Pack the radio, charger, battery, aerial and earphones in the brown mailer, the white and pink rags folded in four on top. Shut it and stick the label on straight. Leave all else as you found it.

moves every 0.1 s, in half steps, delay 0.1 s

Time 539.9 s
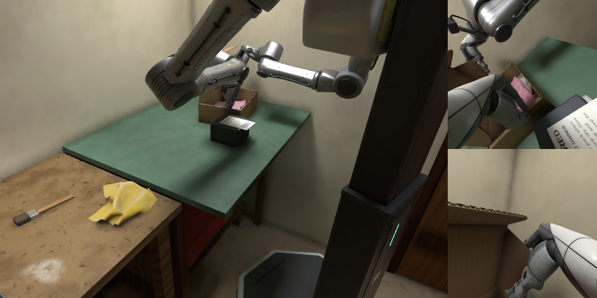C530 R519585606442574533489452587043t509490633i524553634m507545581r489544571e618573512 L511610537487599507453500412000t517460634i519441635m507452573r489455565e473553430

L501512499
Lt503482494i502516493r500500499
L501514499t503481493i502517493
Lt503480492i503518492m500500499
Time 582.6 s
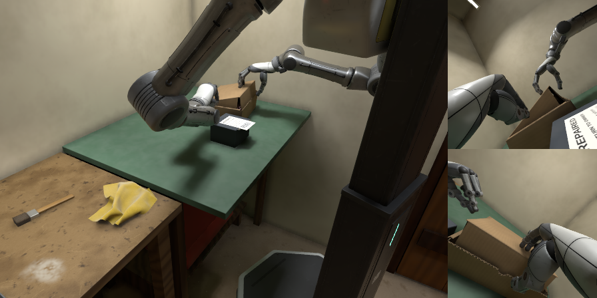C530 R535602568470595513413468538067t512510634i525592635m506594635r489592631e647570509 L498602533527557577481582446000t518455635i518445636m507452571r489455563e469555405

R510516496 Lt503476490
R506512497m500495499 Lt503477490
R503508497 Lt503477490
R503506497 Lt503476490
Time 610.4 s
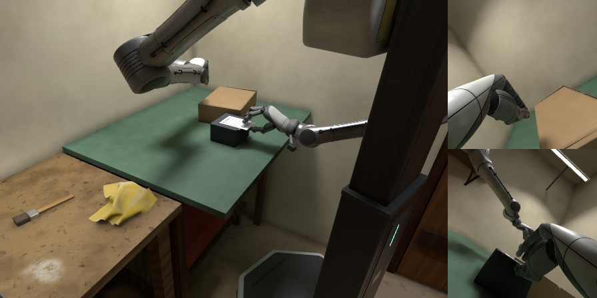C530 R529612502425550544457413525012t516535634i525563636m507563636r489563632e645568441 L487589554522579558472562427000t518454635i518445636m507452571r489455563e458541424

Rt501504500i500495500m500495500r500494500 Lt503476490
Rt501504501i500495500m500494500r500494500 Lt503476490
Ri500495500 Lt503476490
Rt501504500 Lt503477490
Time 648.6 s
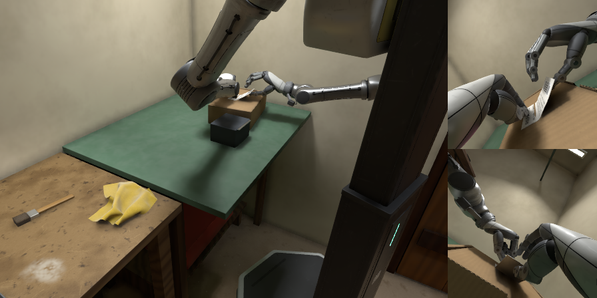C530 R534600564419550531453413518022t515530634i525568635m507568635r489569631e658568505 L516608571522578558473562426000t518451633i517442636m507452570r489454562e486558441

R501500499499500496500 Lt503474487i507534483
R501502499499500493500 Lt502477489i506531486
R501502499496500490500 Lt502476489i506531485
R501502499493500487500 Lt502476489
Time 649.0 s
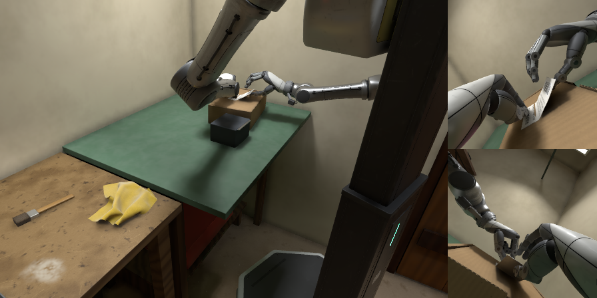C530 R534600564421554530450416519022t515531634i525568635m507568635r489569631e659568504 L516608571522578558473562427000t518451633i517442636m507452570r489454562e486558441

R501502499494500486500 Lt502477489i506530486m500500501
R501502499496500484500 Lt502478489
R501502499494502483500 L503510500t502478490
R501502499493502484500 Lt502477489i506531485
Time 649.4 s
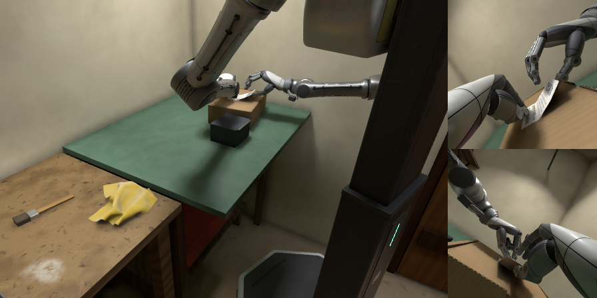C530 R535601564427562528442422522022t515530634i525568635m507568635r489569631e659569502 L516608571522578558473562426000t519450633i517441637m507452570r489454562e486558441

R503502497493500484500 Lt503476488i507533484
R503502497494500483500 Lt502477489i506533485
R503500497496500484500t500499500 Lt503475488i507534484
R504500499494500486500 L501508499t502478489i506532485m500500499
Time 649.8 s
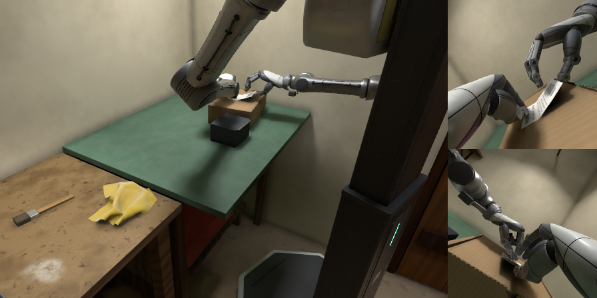C530 R535603564436573525432432527021t515531634i525568635m507568635r489569631e656571498 L516608571522578558473562427000t519450633i517441637m507452571r489454562e486558442

R504500499493500484500 Lt502480491i505529487m500500499
R504498499494500483500 Lt502480490m500500501
R501500499494500483500t500501500 Lt502478490i505531486m500500501r500500501
R500500497494500483500t500502500 Lt502477489i505532485
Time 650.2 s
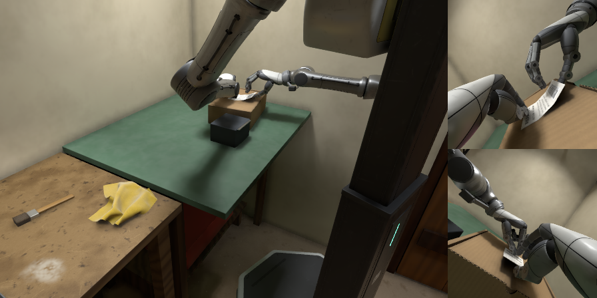C530 R536604563444580522425440529022t515530635i525568635m507568635r489569631e655571498 L516608571522578558473562427000t519450633i518441637m507452570r489454562e486557442

R501500499494500483500t500503500 Lt503476488i506534484m500500499r501500500
R504500499493500484500e486504503 Lt502478489i505532485
R504500499494500486500 Lt502478489r500500499
R503500497494500486500 Lt502478489
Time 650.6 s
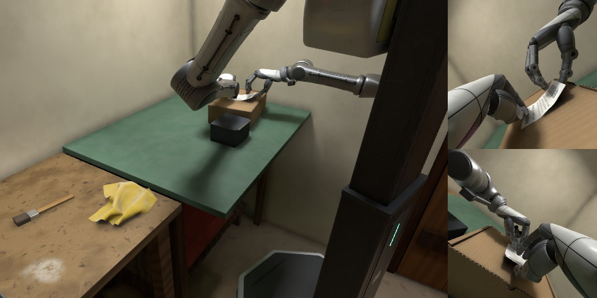C530 R537604563456588517418453532020t516532635i525568635m507568635r489569631e652572498 L516608571522578558473562427000t519450633i518441637m507452570r490454562e486557442

R503498497496500487500 Lt502476488i506533484
R501498499497500489500 Lt502476488i506534484
R501500499497500492500 Lt502475487i506534483
L503510500t502476488
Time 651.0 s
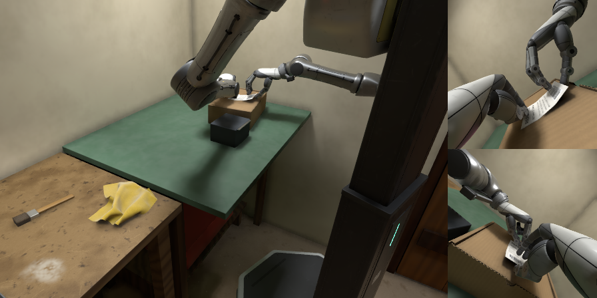C530 R538604563464592514414461534019t516533635i525568635m507568635r489569631e650572500 L516608571522578558473562427000t519450633i518441637m507452570r489454562e486557442

Lt502476488i506533484
Lt503474487i507536482
Lt503474487
Lt503475487i507535482
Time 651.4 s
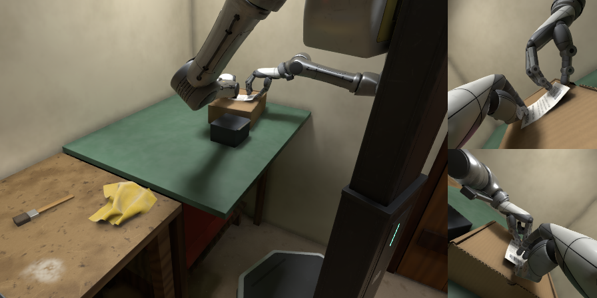C530 R538605562465593514414462534019t516533635i525568635m507568635r489569631e650572500 L516608571522578558473562427000t519449633i517441637m507452570r489454562e486557442

Lt503475487i507534483
Lt503475487i507535483
R500500500 Lt503473486i507537481
Lt503473486m500499499
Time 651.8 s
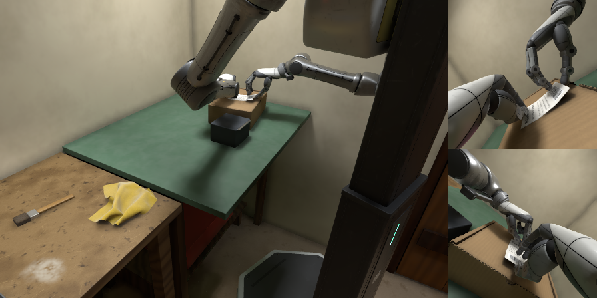C530 R538605562465593514414462534019t516533635i525568635m507568635r489569631e650572500 L516608571522578558473562427000t519449633i517441637m507452570r489454562e486557442

Lt503474487i507536482
Lt503475487
Lt503475487
Lt503475488i507535483
Lt503475487i507536482
Lt503475488i507535483
Lt502477489i506533485m500501501
Rt500497499i500503500m500503500r500503500 Lt502477489
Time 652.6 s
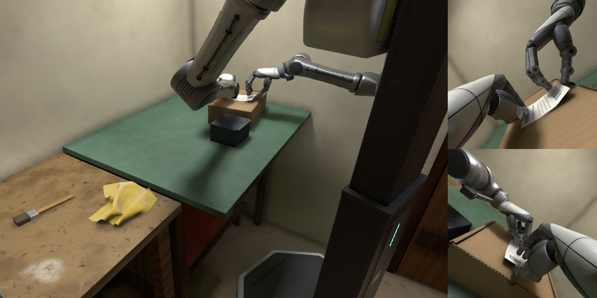C530 R538605562465593514414462534019t516533635i525568635m507568635r489569631e650572500 L516608571522578558473562427000t519449633i517440637m507452569r489454562e486557442

R500498500500500497500t499494499i500507500m500507500r500506500 Lt502481491i506530487
R500498500499500496500t499491500i500510501m500510501r500509500 Lt502482492i505529488m500500501r500500501
R501498499t498489500i500511500m500511500r500511500 Lt502481491
R501498499499500496500t498489500i500511500m500511500r500511500 Lt502481491
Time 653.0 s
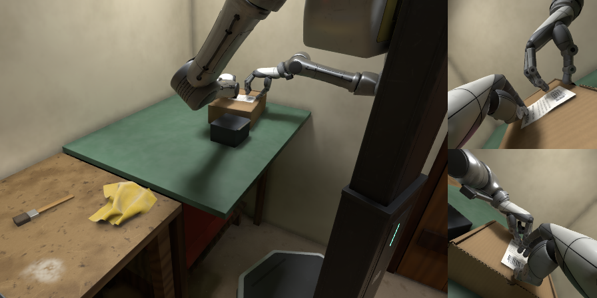C530 R538605562467593513413464534037t514524634i525578636m507578636r489578631e649572501 L516608571522578558473562427000t519449633i517440637m507452570r489454563e486557442

Rt498489500i500511500m500511500r500511500 Lt502481491
R501498499499500496500t498489500i500511500m500511500r500511500 Lt502480491i506530487
Rt498488500i500511500m500511500r500512500 Lt502480490
R501498499499498499500t498488500i500511500m500511500r500512500 Lt502480491
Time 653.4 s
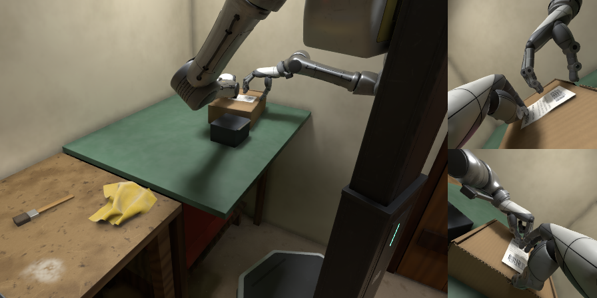C530 R538605562469594512412467535061t512513634i525590635m507590635r489590632e649572501 L516608571522578558473562427000t519450633i517441637m507452571r489454563e486557442

R501498499499498496500t498489500i500511500m500511500r500511500 Lt502480490
R503498500499500496500t498489500i500511500m500511500r500511500 Lt502477489i506532485
Lt502478489
R501498499500500497500 Lt502476488i506533484
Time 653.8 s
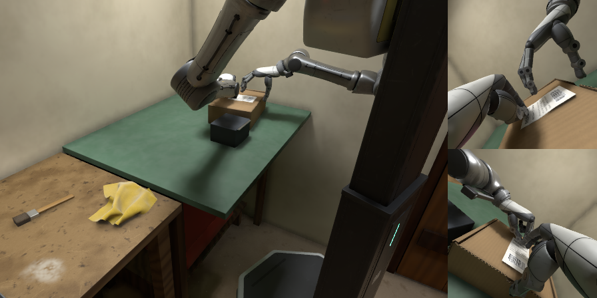C530 R539604562471595511411469534092t510497634i525606635m507605635r489606632e649572503 L516608571522578558473562427000t519449633i518441637m507452571r489454563e486557442

R501498499499500496500 Lt503476488i507534484r500500499
R501498499499500496500 Lt503474487i507536482m500500499
R501498499499500496500 Lt503475487i507535482
Lt503476488i507534484
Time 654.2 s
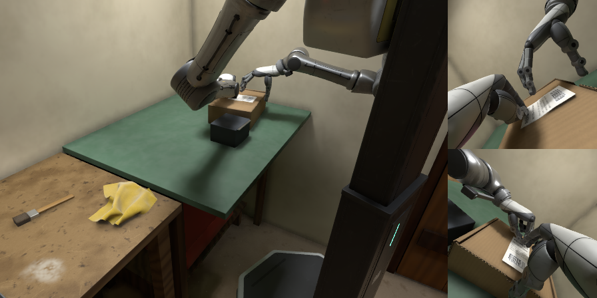C530 R539604562474596510410472535094t510496634i525606635m507606635r489607632e648572504 L516608571522578558473562427000t519449633i517441637m507452570r489454562e486557442

R501498499497500497500 Lt503475487i507535482
R501500499 Lt503474487i507536482
R501502499 Lt503475487
R501504499501500499500 Lt503474486
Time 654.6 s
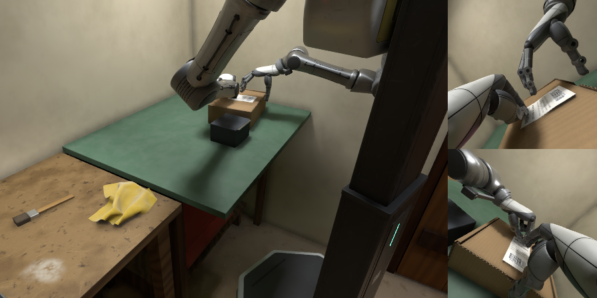C530 R539604562476597509410474535094t510496634i525606635m507606635r489607632e648572504 L516608571522578558473562427000t519449633i517441637m507452570r489454562e486557442

R501508499 Lt503474487
R500512500 Lt503474486
R500512500 Lt503474486
R500512500 Lt503474487
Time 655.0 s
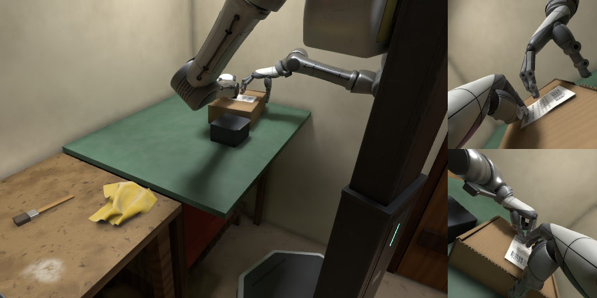C530 R539607562476597509410474535094t510496634i525606635m507606635r489607632e648572503 L516609571522578558473562427000t519449633i518441637m507452570r489454562e486557442

R501514499 Lt503473486i507537481r500500499
R501514499 Lt503474486
R501512499 Lt503475487i507536482
R500510500 Lt503474487
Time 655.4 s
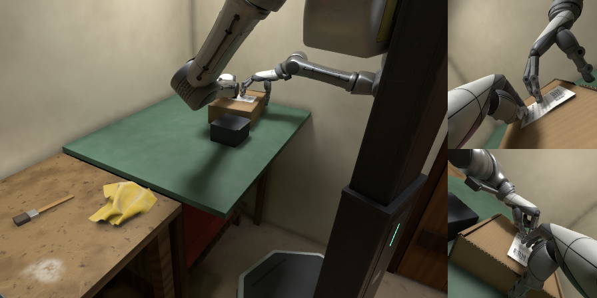C530 R539610562476597509410474535094t510496634i525606635m507606635r489607632e648572503 L516609571522578558473562427000t519449633i518441637m507452570r489454561e486557442

R500508500 Lt503474486i507537481
R501504499 Lt503474487i507536482
Lt503474487
Lt503474487
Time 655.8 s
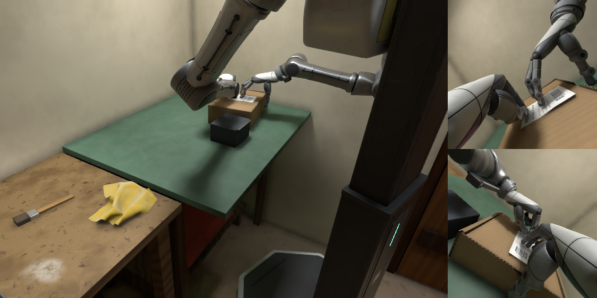C530 R539611562476597509410474535094t510496634i525606635m507606635r489607632e648572503 L516608571522578558473562427000t519449633i517440637m507452570r489454561e486557442

R500500500 Lt503476488i507535483
Lt502477488i506534484r500500501
Lt502477488
R501500499 Lt502477488
R501504499 Lt502476488i506535483
R500506500 Lt503475487i507536482
R500506500 Lt503475487
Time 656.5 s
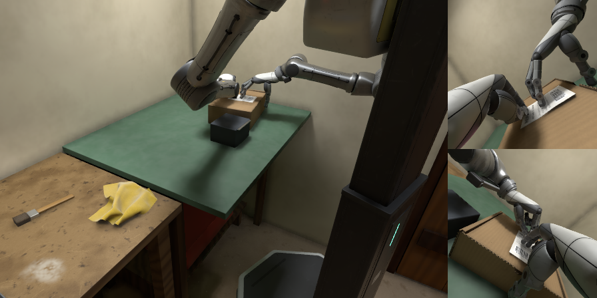C530 R539612562476597510410474535095t510496634i525606635m507607635r489607632e648572502 L516609571522578558473562427000t519449633i518440637m507452570r489454562e486557442

R500506500m499500500 Lt503475487i507536482
R501506499 Lt503474487
R501506499 Lt503474487
Ri499500500m499500501 L503510500t502475487
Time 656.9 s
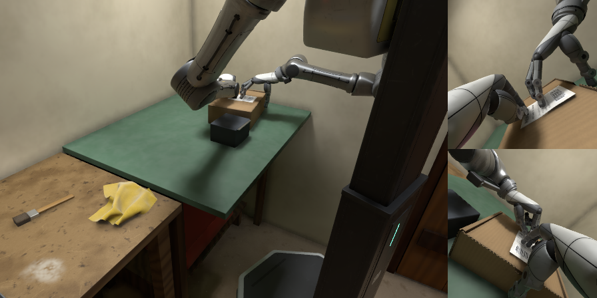C530 R539612562475596510410473535095t510496634i525607635m507607635r489607632e648572502 L516609571522578558473562427000t519449633i517440637m507452570r489454562e486557442

R504506499 Lt503477488i507534483
R508506497 Lt502477489i506534484
R513506496 Lt502476488i507535483
R514506494m500496501 Lt502475487i507536482
R516506496 Lt502477488i506535483
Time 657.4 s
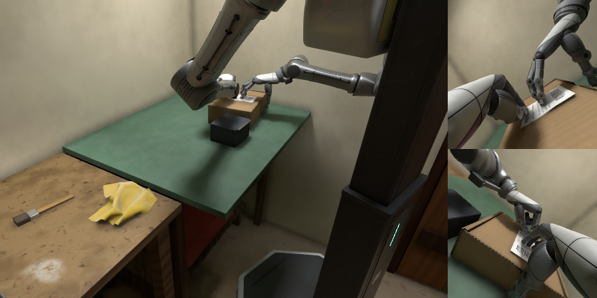C530 R541612561475596510410473535098t510496634i524608635m506612635r489607632e650572501 L516609571522578558473562427000t519449633i517440637m507452570r489454562e486557442

R516506496m500493501 Lt503476488i507535483
R516506496i500497501m500492501 Lt503476487i507536482
R517508494m500490501 Lt503476487
R517508494i501496501 Lt502476487
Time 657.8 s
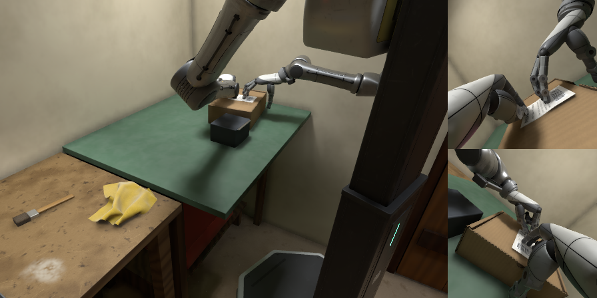C530 R543612560475596510410473535098t510496634i524608635m506611635r489607632e652572500 L516609571522578558473562427000t519448632i517440637m507452570r489454562e486557442

R516506496m500489501 Lt503474486i508538481
R514504494 Lt503472485i508539479r500500499
R514506494 Lt503473485m500499499
R514508494m501492500 Lt503473486i508538480
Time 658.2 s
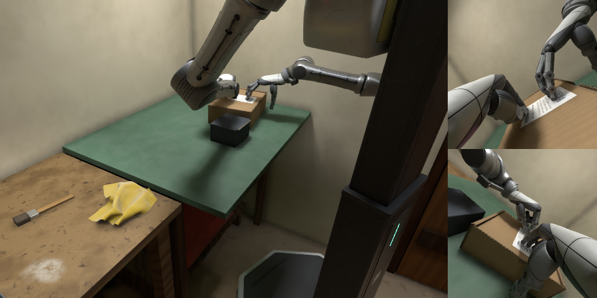C530 R546612559475596510410473535094t510496634i525605636m506607635r489607632e655571499 L516609571522578558473562427000t519448632i517440637m507452570r489454562e486557442

R516508496 Lt503472485i508539479
R516506496i499500500 Lt503472485
R516506496 L503510500t503473486i508538481
R513508496m500492501 Lt503473486
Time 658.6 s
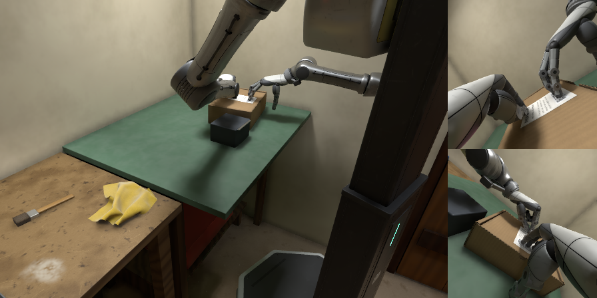C530 R548612558475596510410473535094t510496634i525605636m507606635r489607632e657570498 L516609571522578558473562427000t519448632i517440637m507451569r489454561e486557442

Ri500501500 Lt503474486
Lt502478489i507535484
Lt502478489i507534484m500501501r500500501
Rm499492501 Lt502478489
Lt502479490i506533485
Lt502477489i507535484
Rm499491501 Lt502477489
Lt502480490i506532485
Lt501483492i505529488m500500501
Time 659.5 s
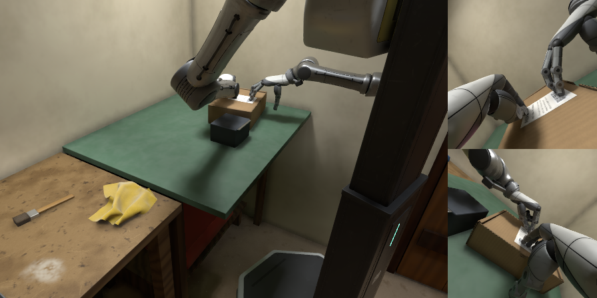C530 R549612557475596510410473534095t510496634i525607636m506607635r489607632e658570497 L516609571522578558473562427000t519448633i518439637m507452570r489454562e486557442

Lt501483492r500500501
Lt502479489i506533484
Lt502480490i506533485
Lt502478489i506535484
Lt503473485i508540479m500500499r500500499
R500500500500500500500 Lt503475487i508537481
R501498501499502499500 Lt502477488i507536483
R506500503496508496500 Lt503475487i508537481
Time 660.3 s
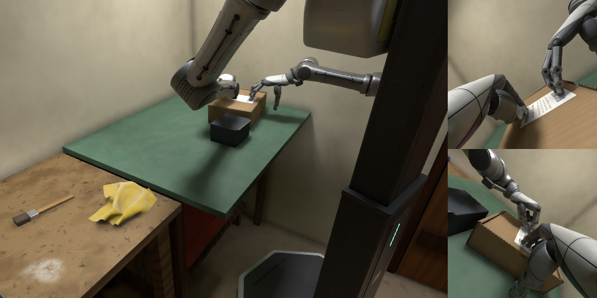C530 R549612558474596511410472534093t510496634i525607636m506603636r489607632e658570497 L515609571522578558473562427000t519448632i517440637m507452570r489454562e486557442

R507496507497512494500m500496500 Lt503474486i508538480
R507490513499516496500m500498500 Lt503475487i508538481
R506488520499514499500m500501500 Lt503474486i508539480r500500499
R509490525499508499500m500506500 L503510500t503474486m500500499
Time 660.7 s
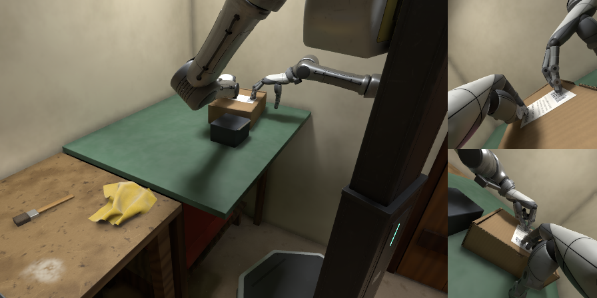C530 R550611560477597511413474543091t510496634i525607636m506599636r489607632e654572494 L516609571522578558473562427000t519448632i517440637m507452570r489454562e486557442

R512496528m500506500 Lt503475487i508538481
R512498531m500505500 Lt503474486
R513500532 Lt503475487
R512500531 Lt503475487
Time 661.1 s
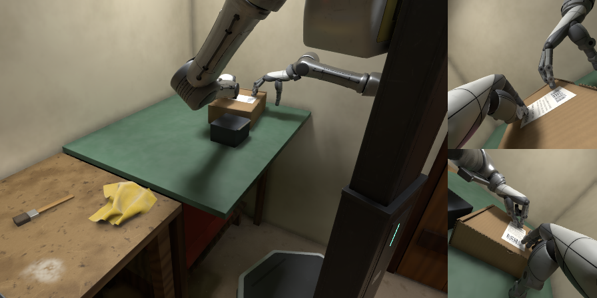C530 R553610566478597511414475545094t510496634i525607636m506606636r489607632e656571499 L516609571522578558473562427000t519448632i517440637m507452569r489454561e486557442

R513498530 Lt503475487
R513500530 Lt503475487
R510506527 Lt503475487
R509510523 Lt503475487
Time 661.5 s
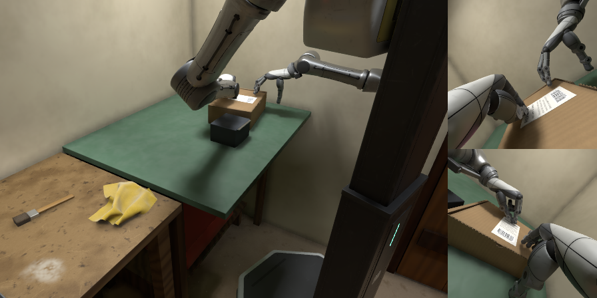C530 R555610573478597511414475545095t510496634i525607636m506606636r489607632e657569504 L516609571522578558473562427000t519448632i517440637m507452569r489454561e486557442

R507512516 Lt503475487
R504508510 Lt503475487
R504506504 Lt503475487
Lt503475487
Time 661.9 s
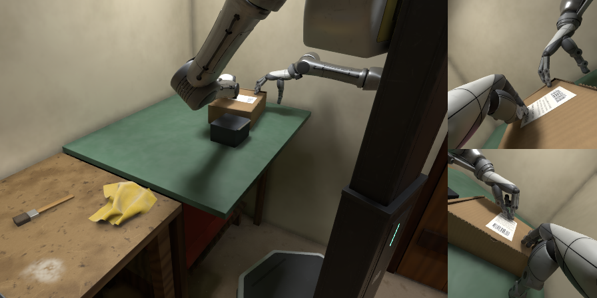C530 R556612576477597511414475545095t510496634i525607636m507607636r489607632e658568506 L516609571522578558473562427000t519448632i517440637m507452569r489454561e486557442

Rm500499500 Lt503475487
Lt503475487
Lt503475487
R500504500m499498500 Lt503475487
R500506500 Lt503475487
Rm499498500 Lt503475487
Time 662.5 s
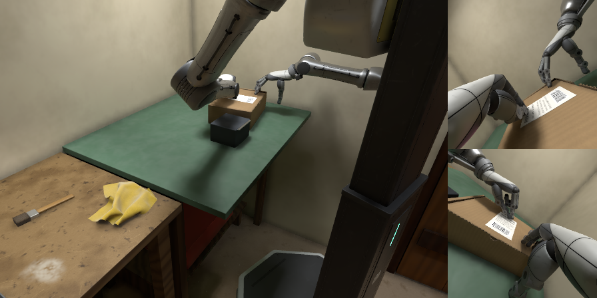C530 R556612576477597512414474545095t510496634i525607636m507608635r489607632e658568506 L516609571522578558473562427000t519448632i517440637m507452569r489454561e486557442

R501508499 L503512500t503475487
Rm499497501 Lt503475487
Lt503475487
R500508500m499496501 Lt503475487
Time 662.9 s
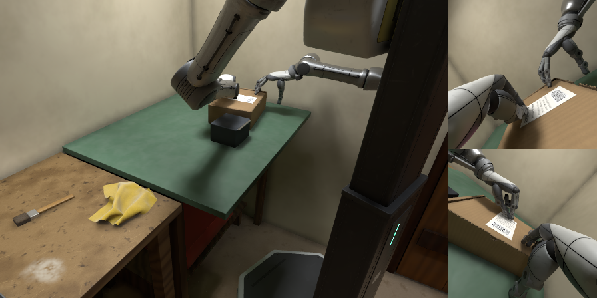C530 R556613576476596512414473544095t510496634i525607636m507608635r489607632e658568506 L516609571522578558473562427000t519448632i517439637m507452569r489454561e486557442

Rm498496501 Lt503476487
R501510499i500500499 Lt502476487i507537481
Lt503475487i508538481
Lt503474486i508539480
Lt503474486
Rm499496502 Lt503475486
Ri500500501 Lt503475486
Rm499495502 L503510503t503474486
R501510501 L504506504t503473485i508540479
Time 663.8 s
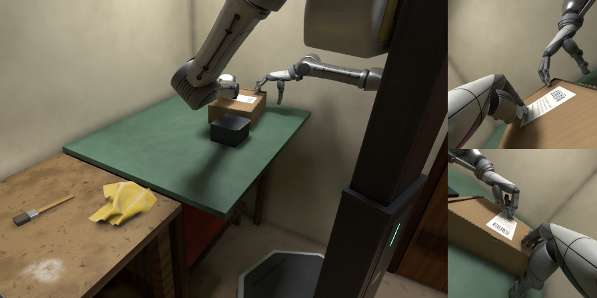C530 R556613576476596512414473544096t510496634i525607635m506608635r489607632e658568505 L515609571522578558473562427000t519447632i517439637m507452569r489454561e486557442

R501510501 L504506510t503473485m500499500
L504504516t503474486i508539480
L504504518t503474486
L506504520t503475487i508538481
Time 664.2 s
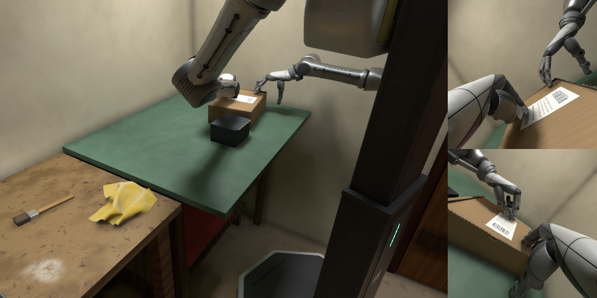C530 R556612576476596512414473544095t510496634i525607636m507607635r489607632e658568506 L516609573522578558473562426000t519448632i517440637m507451569r489454561e487556445

L506504520t503475487
L510504518t503475487
Rm498495502 L516504513t502476487i507537482
L520504503t502476487i507536482
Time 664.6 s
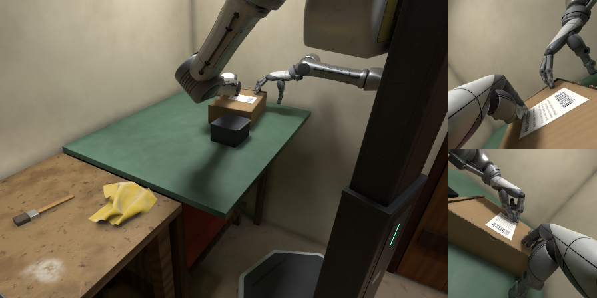C530 R556612576476596512414473544095t510496634i525607636m507607635r489607632e658568506 L518609577522578558473562426000t519448632i517440637m507451569r489454561e489555449

L523504494t502476487
Rm498495501 L523506491t502475487i507537482m500501501
R501510499 L523506491t503474486i508538480
L525504491t503474487i508538481
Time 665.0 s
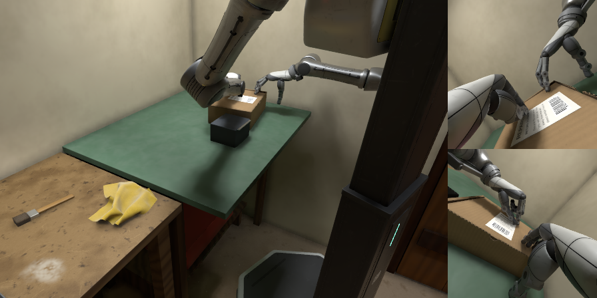C530 R556612576476596512414473544095t510496634i525607636m507607635r489607632e658568505 L522609576521578558473562426000t519448632i517440637m507452569r489454561e493559446

R503508500 L525504491t502475487i507537482
L523504491t502475487m500500499
L523504491t502479490i506533485m500499500r500500501
L524504490t502479490
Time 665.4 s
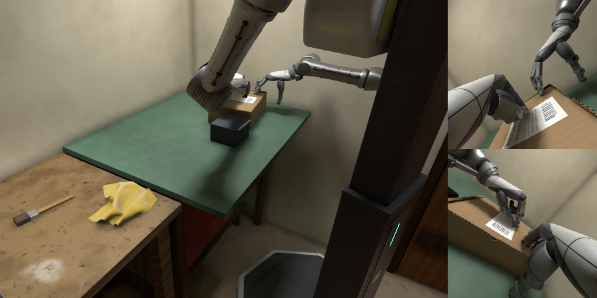C530 R556612576476596512414473544095t510496634i525607636m507607635r489607632e658568506 L527609574521579558473562426000t519448633i517440637m507452569r489454561e497562444

L524504490t502479490i506533485m500500501
L524504490500500500500t502480490i506532485
L523504491t502480490
L523502491t502479490i506533485
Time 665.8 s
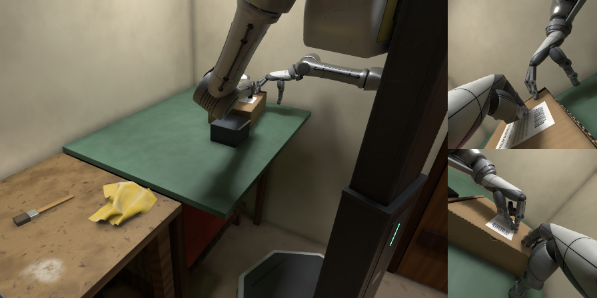C530 R556612576476596512414473544095t510496634i525607636m507607635r489607632e658568506 L531609572521578558473562427000t519449633i517440637m507452570r489454562e501565441

L523502491t502476488i507535483
L523502491t502476488i507536483
L521504490t502478489i506534484
L520504489t502478489i506533484
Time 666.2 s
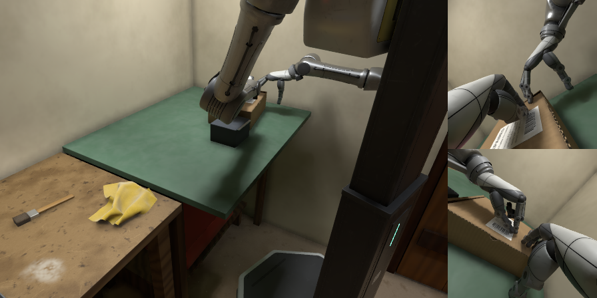C530 R556612576476596512414473544095t510496634i525607636m507607635r489607632e658568506 L536609570521578558473562427000t519449633i517440637m507452570r489454562e505567439

Rm497494501 L517504486t502480490i506531486
Rm497494501 L510502482t502478489i506533484
Rm497494500 L501502479t502476488i506535483
L494504477t502476487i507536482
